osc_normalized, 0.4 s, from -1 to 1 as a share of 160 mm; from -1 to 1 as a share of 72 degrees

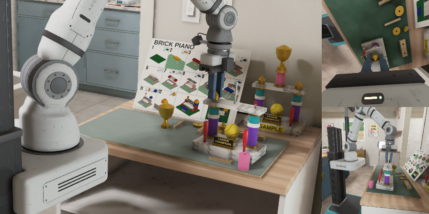R 522 -199 170, 0 0 -100, 99 -13 0, 22. Base. Camera -814 -917 568, 79 54 -28, 57 -82 5

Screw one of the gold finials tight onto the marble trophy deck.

[0.002, 0.007, -0.001, 0.002, 0.000, -0.705, 0.71, 0.000, 0.000, 0.000]
